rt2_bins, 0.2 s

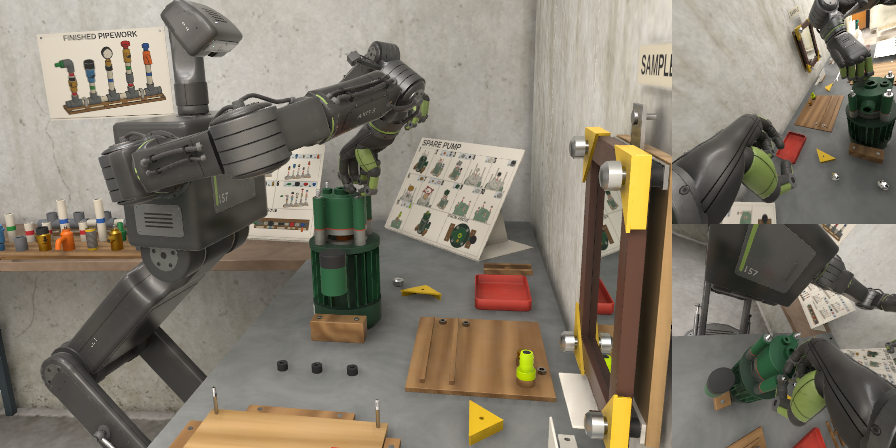R 373 -24 258, 0 0 -100, -80 60 0, 7, tips 18 31 107, 18 63 108, 6 43 74, -10 40 66, -21 39 59. L 372 297 337, 0 -26 -97, -82 55 -15, 8, tips 18 -30 106, 18 -64 108, 6 -44 74, -10 -40 66, -22 -39 60. Base. Camera 723 -1033 487, -36 90 -25, 93 36 -5

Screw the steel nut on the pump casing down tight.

0 127 128 128 128 128 219 255 128 132 128 129 124 128 128 128 128 128 128 128 128 128 128 128 128 128 128 128 128 232 128 128 128 128 128 128 128 128 128 128 128 128 128 128 128 128 128 128
